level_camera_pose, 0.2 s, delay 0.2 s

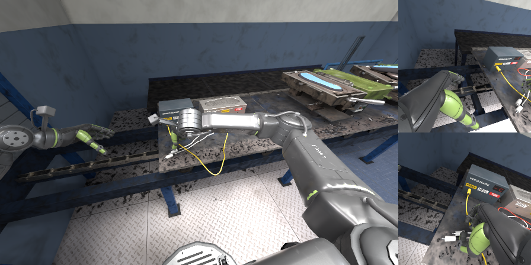R -112 420 392, -30 95 -9, -14 5 99, 10, tips 17 29 106, 17 65 108, 6 43 74, -10 40 66, -22 39 59. L -355 372 364, 66 74 13, 29 -9 -95, 96, tips 15 12 123, 21 -106 124, 4 -106 125, -13 -107 122, -28 -104 102. Base. Camera 474, 0 67 75, 100 0 0
R472605348470595491486505599010t500500500i500500500m500500500r500500500l500500500 L411593341566574513529491405096t500500500i500500500m500500500r500500500l500500500 B500500500

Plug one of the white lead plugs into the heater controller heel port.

R471608342489599494455500589010l500501500
